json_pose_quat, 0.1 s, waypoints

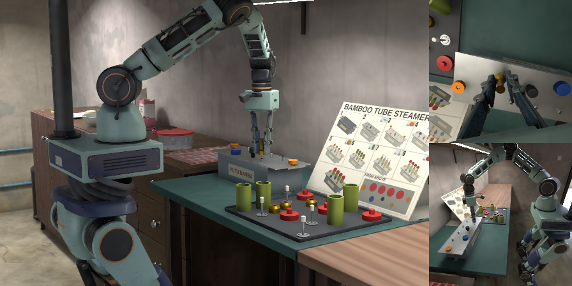R 538 58 919, 0 0 -100, -44 90 0, 22. Base. Camera -650 -1540 1283, 53 83 -17, 84 -54 -1
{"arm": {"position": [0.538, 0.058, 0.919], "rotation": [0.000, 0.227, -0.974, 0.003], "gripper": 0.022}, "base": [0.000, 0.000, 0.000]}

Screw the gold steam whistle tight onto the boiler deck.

{"arm": {"position": [0.539, 0.058, 0.915], "rotation": [-0.001, 0.224, -0.975, 0.001], "gripper": 0.014}}
